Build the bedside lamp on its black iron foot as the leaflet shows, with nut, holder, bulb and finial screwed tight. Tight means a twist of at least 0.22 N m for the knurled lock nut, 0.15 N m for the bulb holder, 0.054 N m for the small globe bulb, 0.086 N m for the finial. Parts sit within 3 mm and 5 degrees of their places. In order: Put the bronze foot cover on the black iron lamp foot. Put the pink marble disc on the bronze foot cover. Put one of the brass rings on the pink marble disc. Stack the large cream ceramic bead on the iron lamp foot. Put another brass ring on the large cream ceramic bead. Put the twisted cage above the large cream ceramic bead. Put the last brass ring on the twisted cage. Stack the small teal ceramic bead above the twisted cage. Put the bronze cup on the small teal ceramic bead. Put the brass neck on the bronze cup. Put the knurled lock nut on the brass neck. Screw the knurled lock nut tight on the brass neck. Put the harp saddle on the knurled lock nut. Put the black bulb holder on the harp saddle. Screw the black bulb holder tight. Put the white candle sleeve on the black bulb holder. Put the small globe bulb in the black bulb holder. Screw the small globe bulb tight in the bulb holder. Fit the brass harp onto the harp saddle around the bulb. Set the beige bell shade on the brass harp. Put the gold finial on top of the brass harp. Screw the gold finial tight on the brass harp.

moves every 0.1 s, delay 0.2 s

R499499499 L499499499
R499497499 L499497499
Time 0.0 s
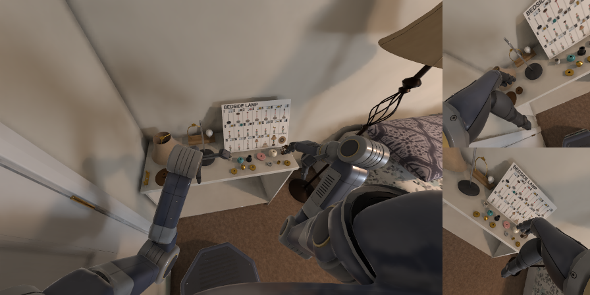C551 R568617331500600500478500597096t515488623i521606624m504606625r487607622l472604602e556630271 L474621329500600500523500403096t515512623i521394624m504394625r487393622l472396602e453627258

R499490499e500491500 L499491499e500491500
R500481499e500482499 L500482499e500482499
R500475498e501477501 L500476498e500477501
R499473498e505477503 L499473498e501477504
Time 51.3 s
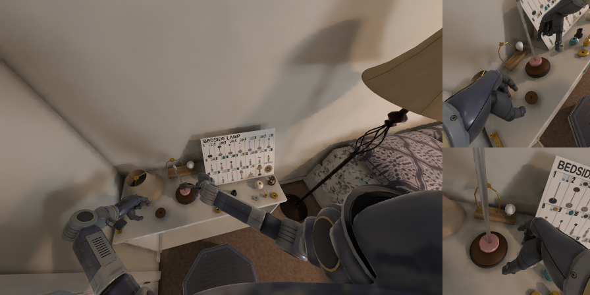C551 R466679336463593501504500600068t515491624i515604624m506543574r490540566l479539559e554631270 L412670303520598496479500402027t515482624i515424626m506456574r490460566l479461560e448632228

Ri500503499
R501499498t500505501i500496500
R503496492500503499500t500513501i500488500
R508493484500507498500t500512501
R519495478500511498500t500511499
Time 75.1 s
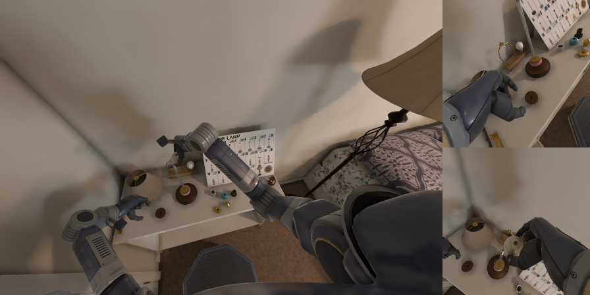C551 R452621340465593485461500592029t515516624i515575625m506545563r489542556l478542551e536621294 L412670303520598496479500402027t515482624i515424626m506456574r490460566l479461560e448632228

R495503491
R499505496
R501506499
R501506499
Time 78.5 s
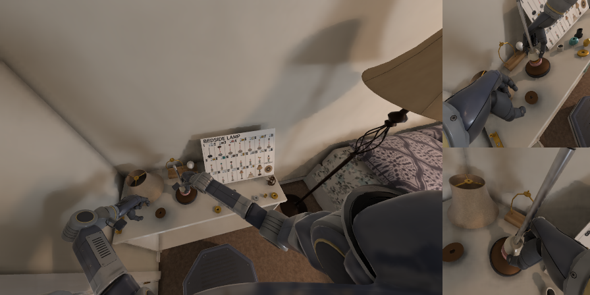C551 R449682337466593485461500592028t515517624i515576625m506545563r489542556l478542551e542629276 L412670303520598496479500402027t515482624i515424626m506456574r490460566l479461560e448632228

R506496501500501500500t500496500i500503500
R512492504t500495500i500503500
R518488507t500492500i500507500m500499505r500500503l501498502
R522485508m500498507r500499504l500499503
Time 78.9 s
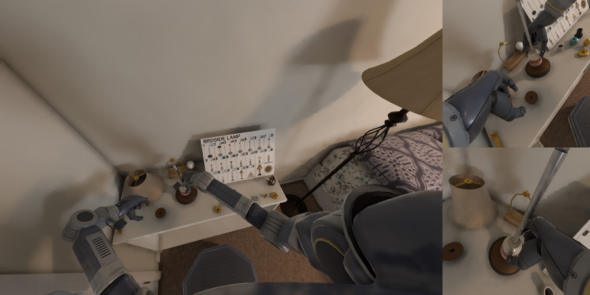C551 R450681337466593485461500592032t515515624i515579625m506545563r489542556l478542551e543630276 L412670303520598496479500402027t515482624i515424626m506456574r490460566l479461560e448632228

R524483510m500498508r500498507l501498506
R524483510m500500506r500500504l500499504
R520485508m500501504r500500504
R514489505l500500502
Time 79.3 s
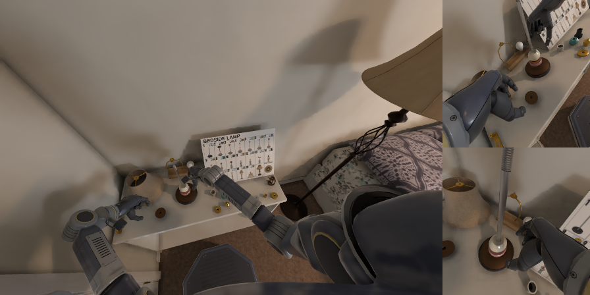C551 R460674341466593486461500592042t515507624i515586625m506543571r490541562l478540555e546631272 L412670303520598496479500402027t515482624i515424626m506456574r490460566l479461560e448632228

R507494502r500500502
Rm500500501r500500502
R501500499l501500501
Rr500499501l501500501
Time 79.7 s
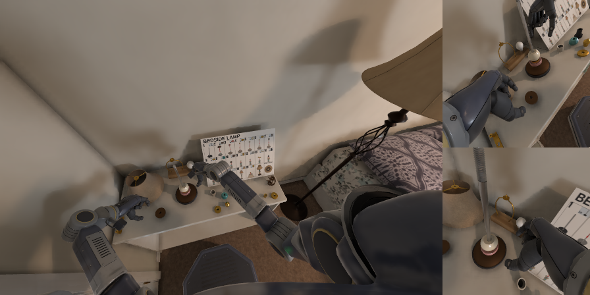C551 R465670343466593485461500592043t515507624i515586625m506544574r490541565l478539558e547631270 L412670303520598496479500402027t515482624i515424626m506456574r490460566l479461560e448632228

hold
Rt500498500i500503500
Rt500493501i500510501
Rt500486500i500516499
Rt501484499i501515498
Rt501488498l500500501
hold
